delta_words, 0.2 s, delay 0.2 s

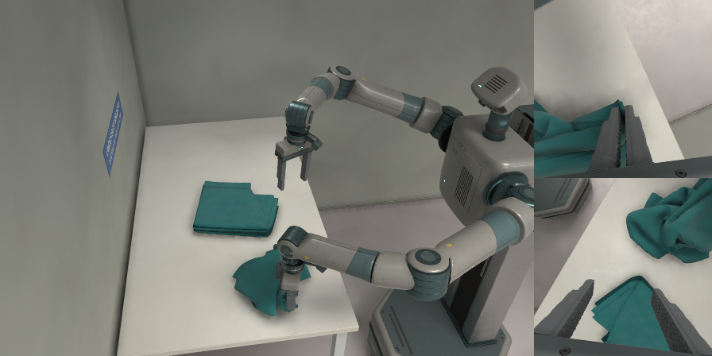R 79 939 1224, -5 100 4, -83 -2 -56, 83. L 65 1138 879, 0 100 0, -16 0 -99, 7. Base. Camera 2007, 0 60 80, 100 1 0

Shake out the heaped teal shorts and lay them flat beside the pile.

R right 17 down 34 near 42 tipnear 1 cw 19 tipright 1 close 11 L left 5 up 7 near 17 ccw 2 open 1
